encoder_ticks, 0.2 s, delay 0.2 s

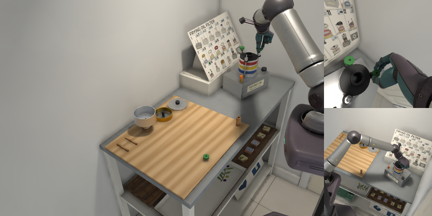R joints 43 54 -32 66 5 36 39, 354 -615 1113, 2 2 -100, -15 -99 -2, 18, tips 17 30 124, 24 63 125, 7 63 124, -10 41 57, -22 41 52. Torso joints 836. Base. Camera 198 854 1769, 39 -71 -59, -90 -42 -8
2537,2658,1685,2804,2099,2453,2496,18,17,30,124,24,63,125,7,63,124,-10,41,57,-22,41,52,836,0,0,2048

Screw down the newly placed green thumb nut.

2519,2853,1510,2470,2131,2935,3025,4,17,44,120,23,55,122,6,57,122,-11,42,56,-22,42,51,835,0,0,2048
